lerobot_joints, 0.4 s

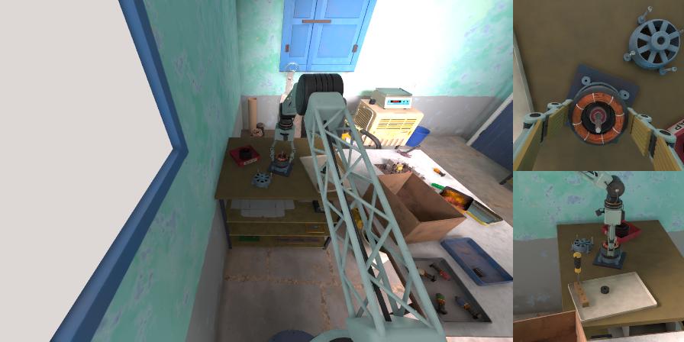R joints -3 66 57 0 57 13, 1060 49 86, 0 0 -100, 18 98 0, 103. Torso joints 199. Base. Camera 66 211 837, 75 1 -66, 1 -100 0
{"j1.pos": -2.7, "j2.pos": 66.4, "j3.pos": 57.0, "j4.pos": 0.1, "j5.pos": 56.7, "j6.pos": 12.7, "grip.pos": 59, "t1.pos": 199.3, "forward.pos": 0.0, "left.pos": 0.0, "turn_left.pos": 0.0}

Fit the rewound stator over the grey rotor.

{"j1.pos": -2.7, "j2.pos": 67.0, "j3.pos": 57.5, "j4.pos": 0.1, "j5.pos": 55.5, "j6.pos": 12.8, "grip.pos": 53, "t1.pos": 199.7, "forward.pos": 0.1, "left.pos": -0.1, "turn_left.pos": 0.0}
